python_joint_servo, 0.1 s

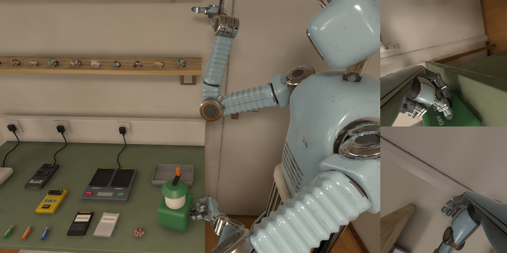R joints 61 19 28 129 -62 -86 87, 375 -507 1519, 86 -50 15, -49 -87 -8, 108, tips 16 23 126, 25 155 127, 7 155 127, -11 156 122, -28 156 103. L joints 61 39 -119 103 -56 -35 49, 391 -28 836, 87 -9 -49, 23 94 24, 24, tips 16 -66 127, 26 -105 127, 7 -107 128, -9 -64 59, -22 -62 52. Torso joints 513. Camera 376 518 1609, 5 -84 -55, -100 -5 -1
right.servo_j([1.067, 0.327, 0.496, 2.245, -1.080, -1.499, 1.525])
right.gripper.move(0.108)
right.move_thumb(0.016, 0.023, 0.126)
right.move_index(0.025, 0.155, 0.127)
right.move_middle(0.007, 0.155, 0.127)
right.move_ring(-0.011, 0.156, 0.122)
right.move_little(-0.028, 0.156, 0.103)
left.servo_j([1.064, 0.684, -2.078, 1.798, -0.974, -0.605, 0.856])
left.gripper.move(0.024)
left.move_thumb(0.016, -0.066, 0.127)
left.move_index(0.026, -0.105, 0.127)
left.move_middle(0.007, -0.107, 0.128)
left.move_ring(-0.009, -0.064, 0.059)
left.move_little(-0.022, -0.062, 0.052)
torso.move(0.513)

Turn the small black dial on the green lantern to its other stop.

right.servo_j([1.067, 0.328, 0.498, 2.245, -1.078, -1.499, 1.524])
left.servo_j([1.184, 0.599, -2.171, 1.863, -0.640, -0.718, 0.593])
left.gripper.move(0.009)
left.move_thumb(0.016, -0.069, 0.126)
left.move_index(0.026, -0.104, 0.127)
left.move_middle(0.007, -0.104, 0.126)
left.move_ring(-0.010, -0.065, 0.058)
left.move_little(-0.021, -0.062, 0.051)
